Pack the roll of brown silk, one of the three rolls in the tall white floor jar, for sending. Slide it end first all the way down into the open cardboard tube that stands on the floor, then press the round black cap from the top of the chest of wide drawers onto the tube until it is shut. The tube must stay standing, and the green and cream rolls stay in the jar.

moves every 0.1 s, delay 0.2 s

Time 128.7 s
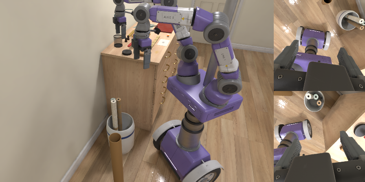C537 R472620563500600500457500590094e546563551 L505612453500600500457500590094e578563438

hold
R499507500500499500500 L503500495
R498517500500498500494 L507500487
R497530499500497500500 L512500476
R496543499500495500496 L517500466
R495551499500494500500 L521500460
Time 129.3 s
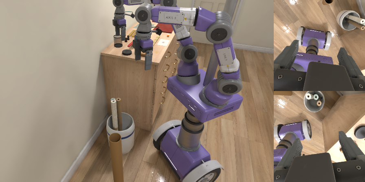C537 R471627563500600500454500589088e545563551 L508612447500600500457500590094e581561435

R494553498500494500496 L522500457
R494554498500494500500 L523500456
R494554499500494501496 L523500455
R494554499500494501500 L522500457
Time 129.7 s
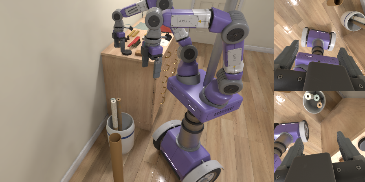C537 R468651562501600500446501584080e538567551 L518612429500600500457500590094e592559427

R494554498500494500495 L521499460
R494555498500494500500 L518500467
R494555499500494501496 L513500477
R494554499500493501500 L507500487
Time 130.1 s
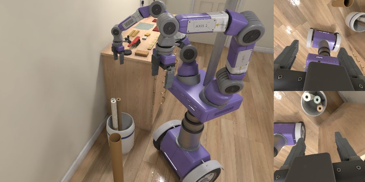C537 R466675562500600500439501579071e527576551 L527612411500600500457500590094e601558423

R494554499501493500495 L502500495
R495554499501493500500
R496554499500493500500
R496554500500495501500
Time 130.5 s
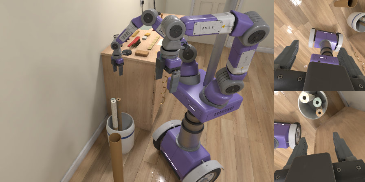C537 R463699561501600500431500572062e516589552 L529612408500600500457500590094e602558422

R496555499
R497554499
R498551499
R499542500
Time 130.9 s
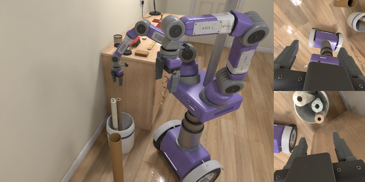C537 R462724561500600500427500569062e507606553 L528612408500600500457500590094e602558422

R500530500
R500517500
R500507500
hold
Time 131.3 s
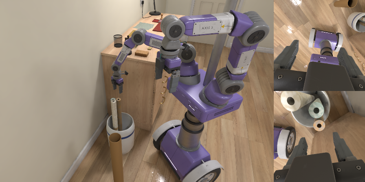C537 R462738561500600500427500569062e504618553 L528612408500600500457500590094e602558422

hold
R500501500
R500507500
R500516500
R500526500
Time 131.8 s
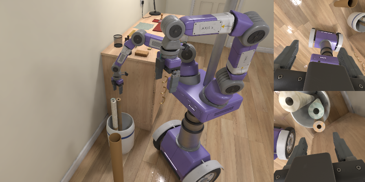C537 R461740561500600500427500569062e504619553 L529612408500600500457500590094e602558422

R500532501
R501532500
R500528500
R500522500500500500500
